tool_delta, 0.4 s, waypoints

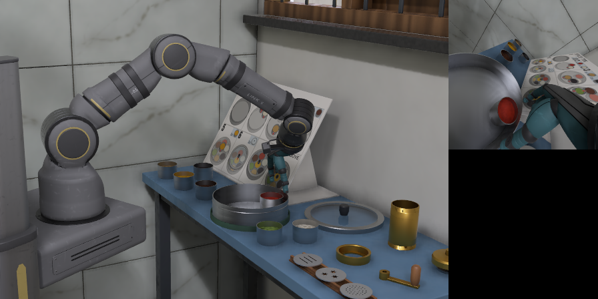R 136 502 1527, 7 100 3, -30 -1 95, 52, tips 12 -6 104, 12 82 106, 5 36 57. Base. Camera 1384, 0 27 96, 100 -1 0

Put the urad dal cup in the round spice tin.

R484383491503506584502t500499500i500502500m500501505 B500500500
